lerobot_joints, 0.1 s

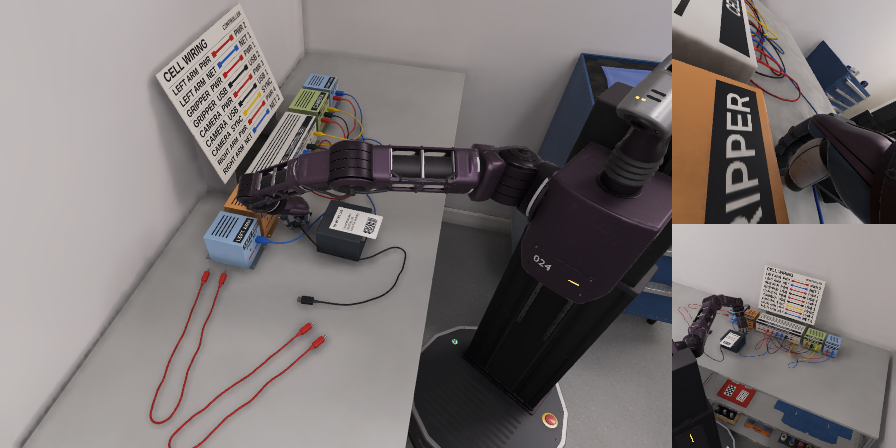R joints 103 37 142 53 6 81 -45, 307 -560 15, -2 2 -100, -98 18 2, 16, tips 13 25 105, 20 53 105, 6 52 106, -8 34 56, -18 33 50. Torso joints 633. Base. Camera 743 69 831, -46 -50 -73, -74 68 0
{"j1.pos": 102.6, "j2.pos": 37.5, "j3.pos": 141.9, "j4.pos": 52.6, "j5.pos": 6.1, "j6.pos": 80.6, "j7.pos": -45.0, "grip.pos": 20, "thumb_x.pos": 12.9, "thumb_y.pos": 24.5, "thumb_z.pos": 104.5, "index_x.pos": 20.2, "index_y.pos": 53.5, "index_z.pos": 105.2, "middle_x.pos": 5.6, "middle_y.pos": 52.3, "middle_z.pos": 105.7, "ring_x.pos": -8.3, "ring_y.pos": 33.6, "ring_z.pos": 55.6, "little_x.pos": -18.3, "little_y.pos": 33.2, "little_z.pos": 49.9, "t1.pos": 633.1, "forward.pos": 0.0, "left.pos": 0.0, "turn_left.pos": 0.0}

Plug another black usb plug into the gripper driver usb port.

{"j1.pos": 102.6, "j2.pos": 37.5, "j3.pos": 141.9, "j4.pos": 52.6, "j5.pos": 6.1, "j6.pos": 80.6, "j7.pos": -45.0, "grip.pos": 15, "thumb_x.pos": 12.9, "thumb_y.pos": 23.5, "thumb_z.pos": 104.5, "index_x.pos": 20.2, "index_y.pos": 48.5, "index_z.pos": 105.2, "middle_x.pos": 5.6, "middle_y.pos": 52.3, "middle_z.pos": 104.7, "ring_x.pos": -8.3, "ring_y.pos": 33.7, "ring_z.pos": 54.9, "little_x.pos": -18.2, "little_y.pos": 33.2, "little_z.pos": 49.9, "t1.pos": 633.1, "forward.pos": 0.0, "left.pos": 0.0, "turn_left.pos": 0.0}
